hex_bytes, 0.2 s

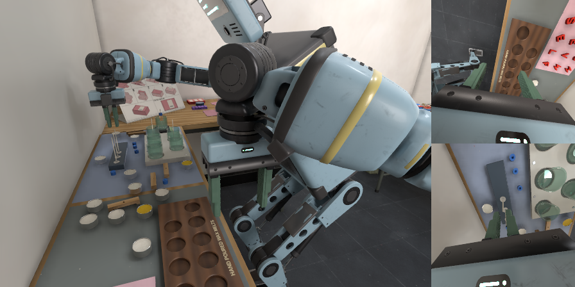R -377 270 824, 1 100 1, 96 -1 27, 14. L 35 245 321, 0 100 0, -96 0 -27, 70. Base. Camera 408, -1 40 92, 100 2 0

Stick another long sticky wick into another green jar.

80C80C8548007F27F1E038008008008008008005DE800800800
